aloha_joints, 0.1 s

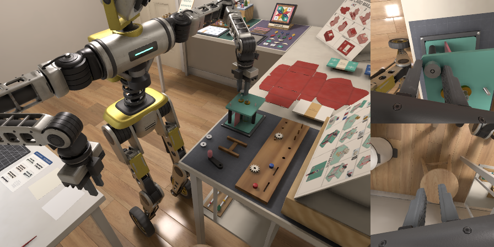R joints 83 92 -82 130 -90 90 8, 301 -358 194, 0 0 -100, -50 87 0, 20. L joints 71 95 -87 131 -100 76 -64, 279 365 124, 0 0 -100, 98 -21 0, 31. Torso joints 447. Base. Camera 763 -420 715, -57 50 -65, 71 70 -8
[1.231, 1.652, -1.521, 2.291, -1.744, 1.335, -1.121, 0.29, 1.443, 1.599, -1.436, 2.263, -1.562, 1.573, 0.144, 0.18, 0.447, 0.000, 0.000, 0.000]

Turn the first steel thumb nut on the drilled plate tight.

[1.212, 1.653, -1.503, 2.292, -1.744, 1.333, -0.631, 0.29, 1.443, 1.599, -1.435, 2.263, -1.562, 1.572, 0.144, 0.18, 0.447, 0.000, 0.000, 0.000]
